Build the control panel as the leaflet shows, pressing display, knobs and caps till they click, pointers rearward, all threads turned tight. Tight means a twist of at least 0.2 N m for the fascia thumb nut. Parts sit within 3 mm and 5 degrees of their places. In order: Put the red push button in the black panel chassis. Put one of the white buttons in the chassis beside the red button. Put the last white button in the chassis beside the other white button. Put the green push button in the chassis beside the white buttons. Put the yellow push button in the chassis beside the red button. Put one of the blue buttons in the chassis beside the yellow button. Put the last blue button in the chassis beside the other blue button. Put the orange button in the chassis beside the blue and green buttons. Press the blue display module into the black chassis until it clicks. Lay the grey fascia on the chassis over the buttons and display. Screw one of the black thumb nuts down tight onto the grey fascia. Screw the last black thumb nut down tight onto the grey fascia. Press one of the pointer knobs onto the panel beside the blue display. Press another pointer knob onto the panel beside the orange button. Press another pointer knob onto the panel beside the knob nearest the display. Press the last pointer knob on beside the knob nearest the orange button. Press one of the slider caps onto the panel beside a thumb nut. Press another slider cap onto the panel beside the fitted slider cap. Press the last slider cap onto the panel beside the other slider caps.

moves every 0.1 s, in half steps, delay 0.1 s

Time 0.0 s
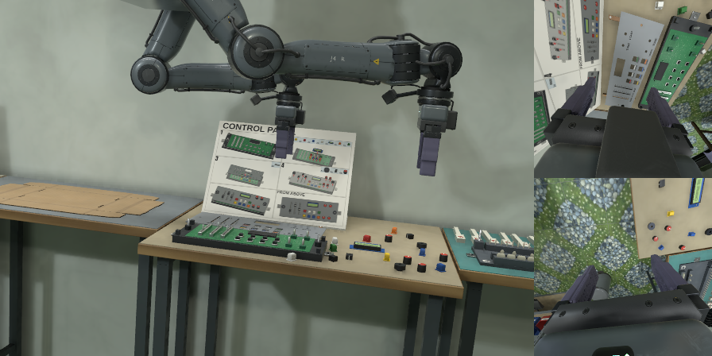C509 R582540546500600500520500598094e493489532 L515550646500600500481500402094e425503644

hold
R501500498
R503498492498498499500
R503496481495498497500
R504494469492496494500
R505492457488494492500
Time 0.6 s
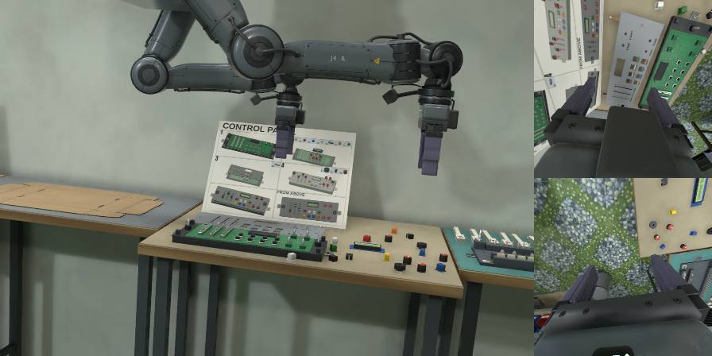C509 R583539544501600498519501598094e492489530 L515550646500600500481500402094e425503644

R509488448487492491500
R507486440483492489500
R504482433480488487500
R500480428477484487500
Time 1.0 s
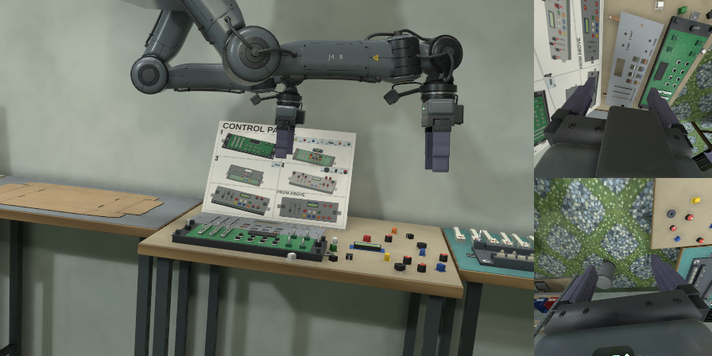C509 R584537533509599488514511598094e490491523 L515550646500600500481500402094e425503644

R497476426476482489500
R493474428473480489500
R488474432469476489500
R483474436468472490500
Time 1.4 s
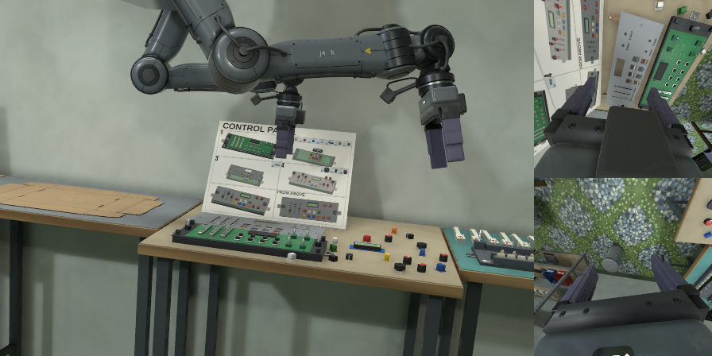C509 R584531516521594472502528596094e485494509 L515550646500600500481500402094e425503644

R485474444468472490500
R492474451468470486500
R499478458471468483500
R502486465476468482500
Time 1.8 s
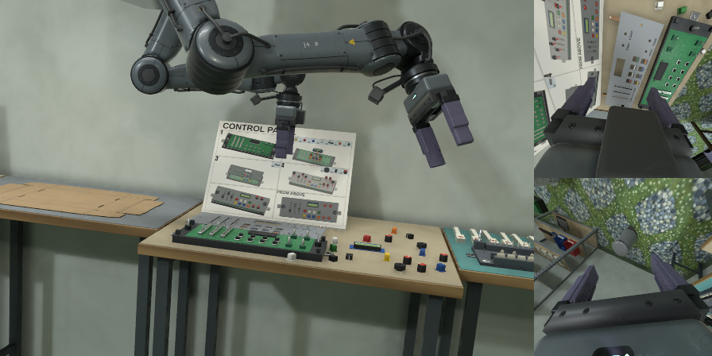C509 R581525504538582456485552584094e478493491 L515550646500600500481500402094e425503644

R497496472481466482500e473456412
R483510474485464487500e471448411
R469524472489466495500e465444416
R450538471493468503500e459444422
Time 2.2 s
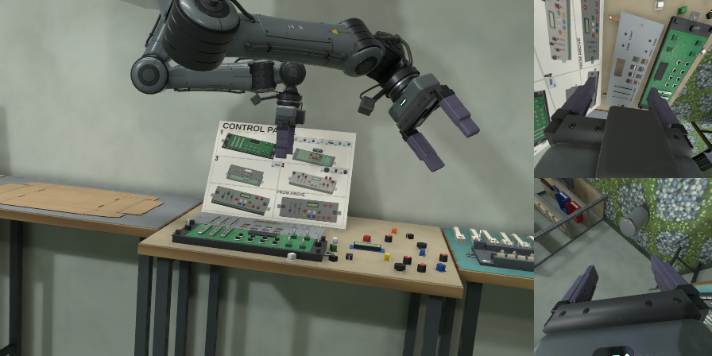C509 R579524497559568456473567569094e472483471 L515550646500600500481500402094e425503644

R430548468496468509500e451440426
R410558461499472516500e449436432
R394562457504478522500e446434440
R379562455507484526500e442436446
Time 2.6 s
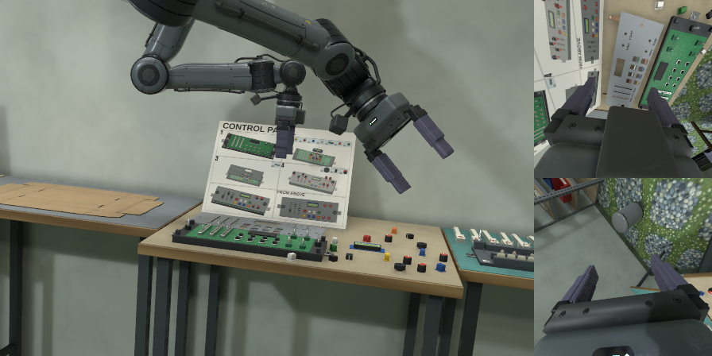C509 R564535490564570468454568557094e462469454 L515550646500600500481500402094e425503644

R364562452509488530500e440434453
R354556452512492532500e440434460
R347548455514498533500e437438468
R345538461515504532500e439440476
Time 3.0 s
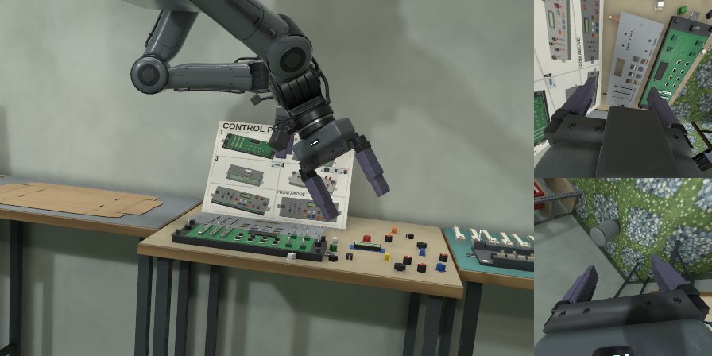C509 R535548479549584479435552556094e449454443 L515550646500600500481500402094e425503644

R348530468515506532500e442446483
R351522474515508532500e446450488
R360514483514512529500e452454492
R372506489514512526500
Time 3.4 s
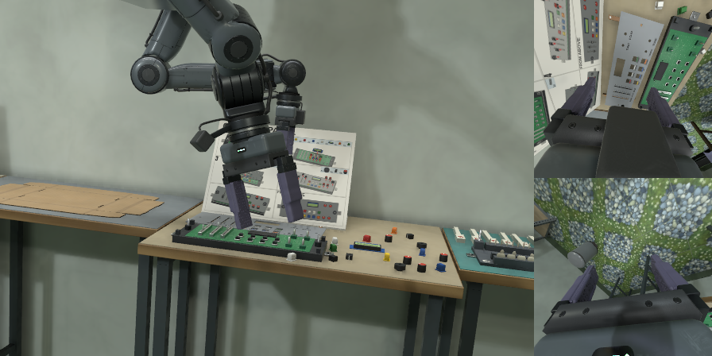C509 R500555471527596487428528563094e436442439 L515550646500600500481500402094e425503644

R387502496513512523500
R401498501511512519500
R418496503510510517500
R436496505508510513500
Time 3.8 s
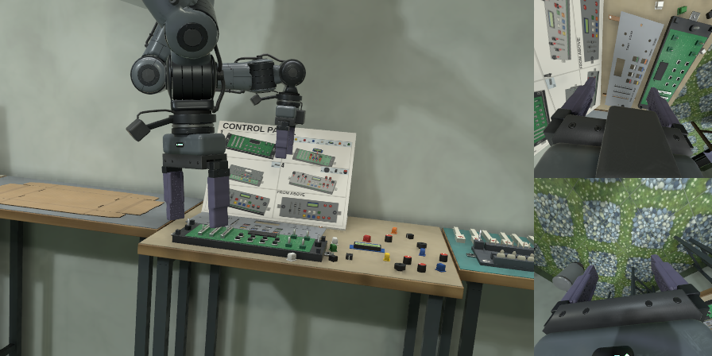C509 R474556470509600495431509572094e425434438 L515550646500600500481500402094e425503644

R452496504505508511500
R469496503504504508500
hold
R497500501
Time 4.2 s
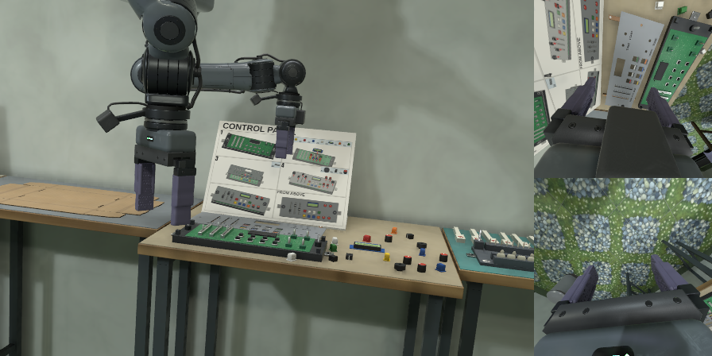C509 R463555471500600500435500576094e421430439 L515550646500600500481500402094e425503644

R500500500
hold
hold
B500500501
B500499506
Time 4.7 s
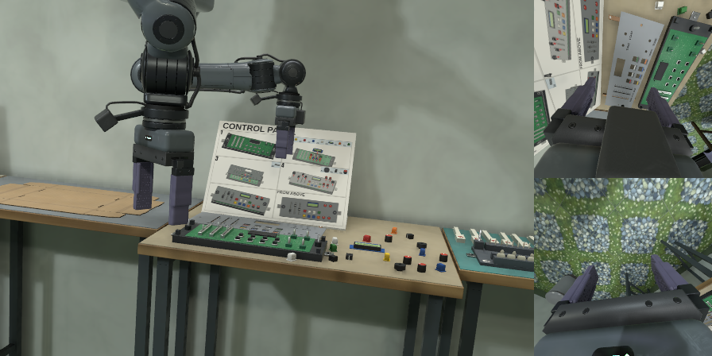C509 R463554471500600500435500576094e421430439 L515550646500600500481500402094e425503644

B500498512
B501498518
B501497525
B501496531
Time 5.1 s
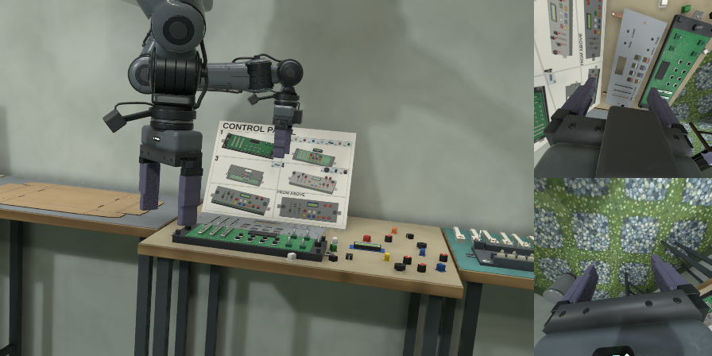C509 R466554471500600500432500573094e426430438 L513550648500600500484500401094e423503643

B501495536
B502494542
B502493547
B502493552
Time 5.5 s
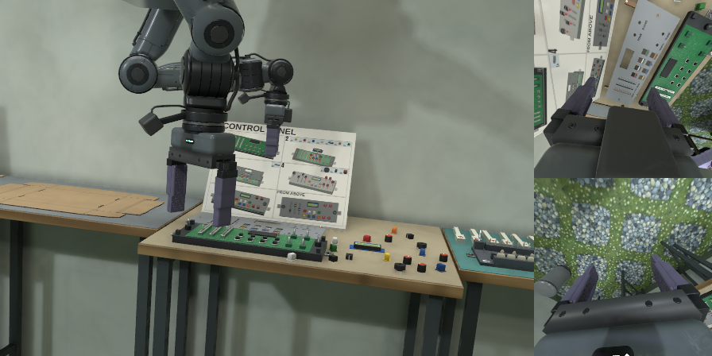C509 R479555473500600500424500565094e443430435 L505550654500600500495500400094e416503639

B502493557
B503492562
B503491566
B503490569
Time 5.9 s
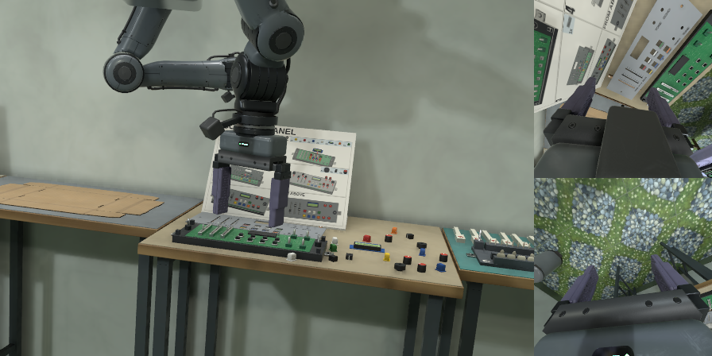C509 R498555478500600500414500551094e470430435 L493550661500600500513500401094e408503631

B503490572
B503490575
B503490578
B503490580
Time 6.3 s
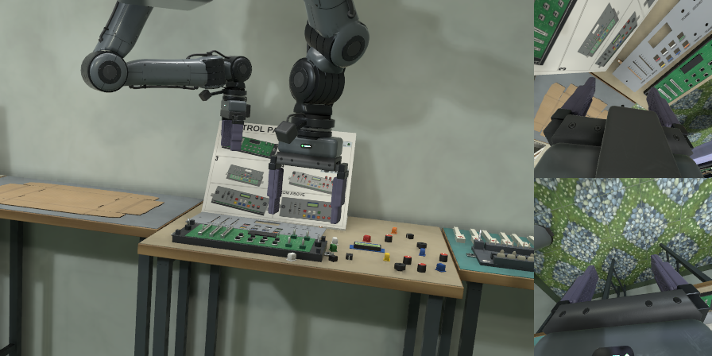C509 R521554490500600500405500531094e503430441 L475550666500600500534500406094e399503618

B504489581
B504489582
B503489583
B503489583
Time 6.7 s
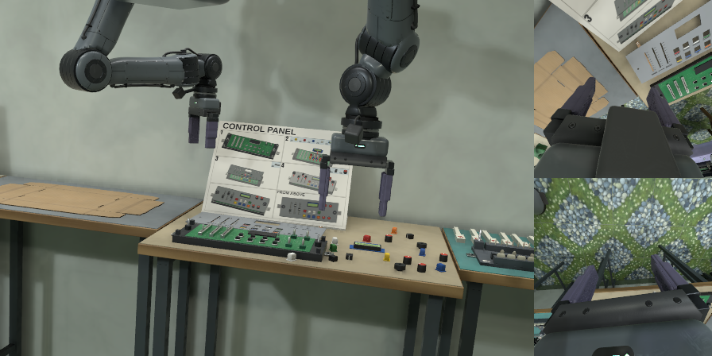C509 R543554509500600500400500506094e538430457 L455550668500600500557500418094e393503602

B504489582
B504489581
B503489580
B503490578
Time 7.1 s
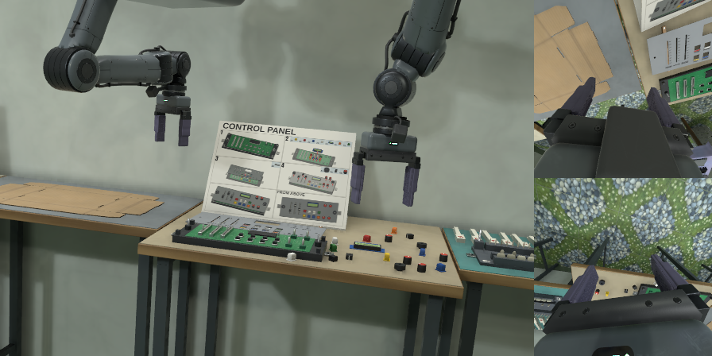C509 R560554533500600500402500480094e568430481 L434550665500600500576500435094e391503585

B503490576
B503490573
B503490570
B503491567
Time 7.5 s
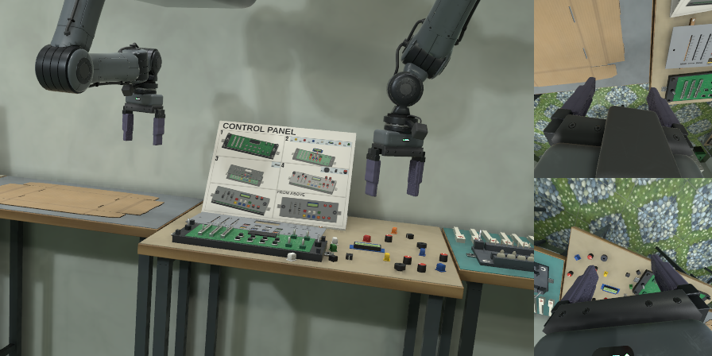C509 R570554558500600500409500458094e589430510 L416550656500600500589500454094e393503569

B503492563
B502492558
B502493553
B502494548
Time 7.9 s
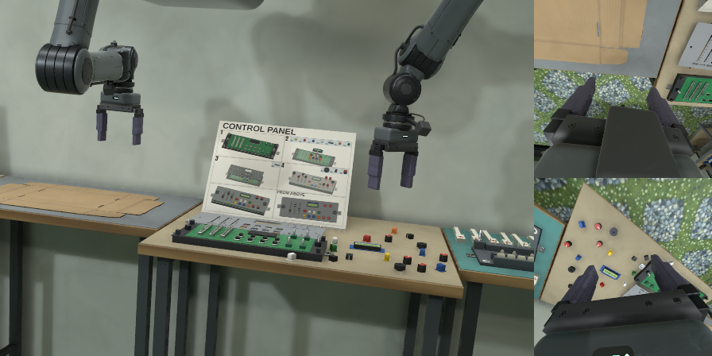C509 R573554581500600500419500441094e602430537 L403550647500600500596500473094e397503557

B502494543
B501495538
B501496532
B501496526
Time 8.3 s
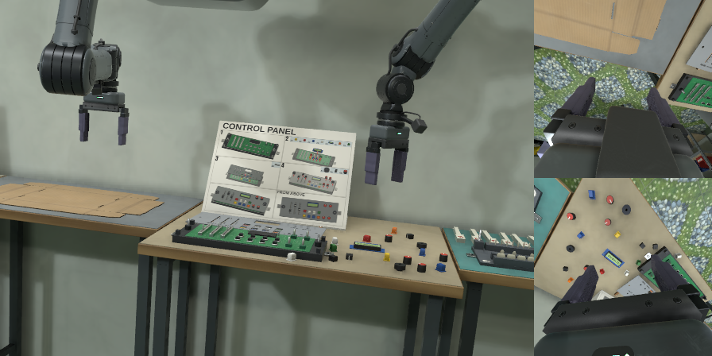C509 R572554597500600500428500430094e607430557 L395550639500600500599500486094e402503548

B501497520
B500498514
B500499507
hold
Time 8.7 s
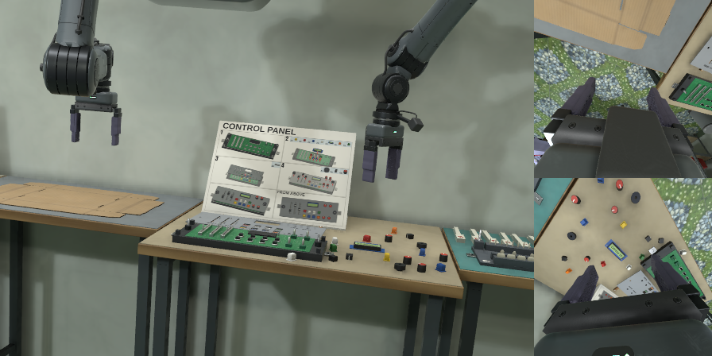C509 R571554604500600500433500426094e608430567 L391550634500600500600500493094e404503545

hold
hold
hold
R502512511500500500460
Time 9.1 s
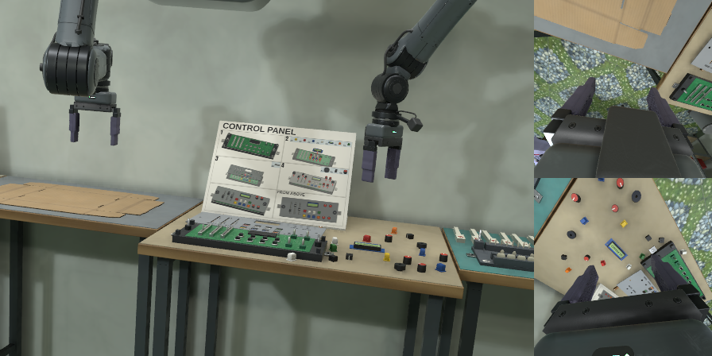C509 R571554604500600500433500426094e609430567 L391550634500600500600500493094e404503545

R502524526500500500460
R500538539500498500460
R503550550
R505566561500498500460
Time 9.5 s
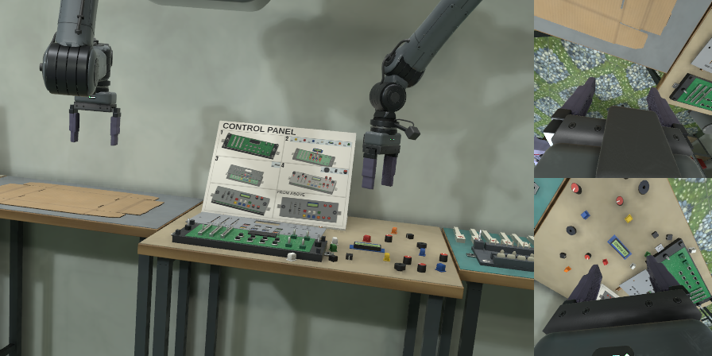C509 R572561611500600500434500425072e608435572 L391550634500600500600500493094e404503545

R507576568500496500463
R505582568
R505584564501498498500
R505578554501498498500
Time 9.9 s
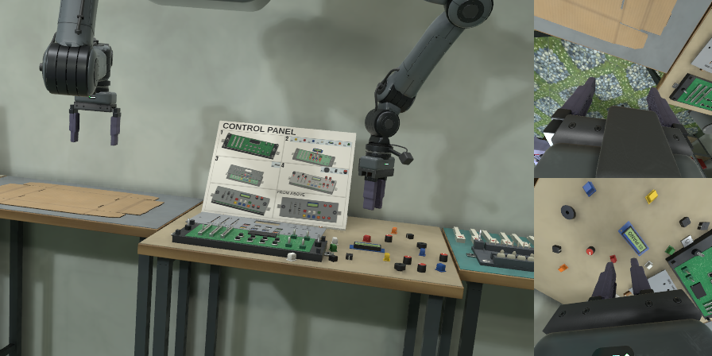C509 R573579625499600500435499424028e604449586 L391550634500600500600500493094e404503545

R502566540
R503552524e476534532
R502538511
R502518504
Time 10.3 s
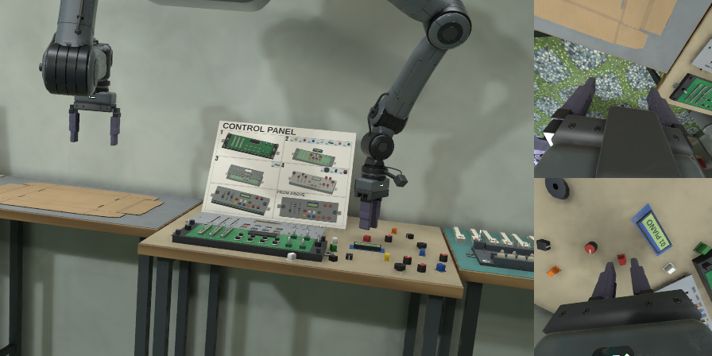C509 R574592633500600500436500423028e597461596 L391550634500600500600500493094e404503545

hold
R501500498500498500500
R500500500
hold
